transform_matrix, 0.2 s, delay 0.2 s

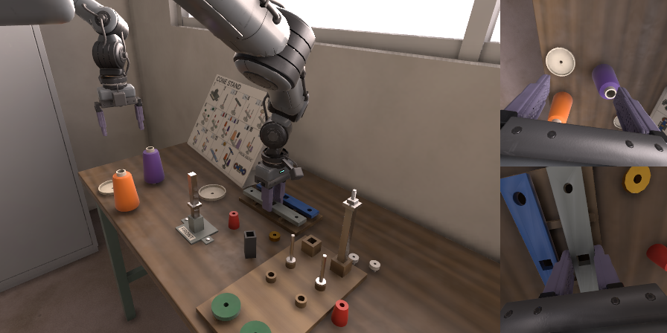R 490 -44 35, 0 0 -100, -100 -9 0, 32. L 243 360 184, 0 0 -100, 99 -13 0, 94. Base. Camera -9 -592 528, 54 70 -46, 80 -61 1
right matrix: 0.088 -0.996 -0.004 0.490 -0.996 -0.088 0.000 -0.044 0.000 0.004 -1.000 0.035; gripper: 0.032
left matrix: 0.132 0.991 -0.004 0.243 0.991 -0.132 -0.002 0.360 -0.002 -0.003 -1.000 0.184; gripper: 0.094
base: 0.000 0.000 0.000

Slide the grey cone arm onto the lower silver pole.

right matrix: 0.075 -0.997 -0.002 0.451 -0.997 -0.075 0.001 -0.033 -0.001 0.002 -1.000 0.084; gripper: 0.022
left matrix: 0.132 0.991 -0.004 0.244 0.991 -0.132 -0.002 0.360 -0.002 -0.003 -1.000 0.184
